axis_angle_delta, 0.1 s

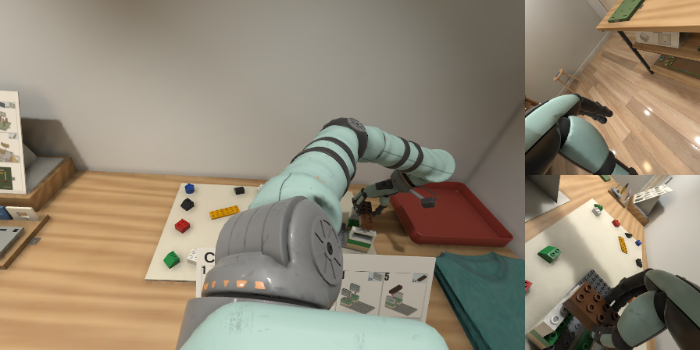R -241 -627 927, 0 1 -100, 99 -15 0, 27, tips 13 20 104, 20 59 105, 5 59 105. L 305 152 922, -5 0 -100, -100 0 5, 81, tips 13 10 103, 18 -89 104, 3 -89 105. Base. Head -84 38. Camera 31 -88 1445, 4 -78 -62, -99 -11 6

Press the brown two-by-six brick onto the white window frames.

right position: -0.3 -0.1 -0.5; rotation: -0.87 0.48 -0.14 0.6; gripper: 1.2; thumb: 0.1 1.3 -0.3; index: -0.1 -0.7 -0.2; middle: -0.1 -0.7 -0.2
left position: 0.0 0.0 0.0; rotation: 0.97 0.25 0.08 0.1
base: 0.0 0.0 0.0
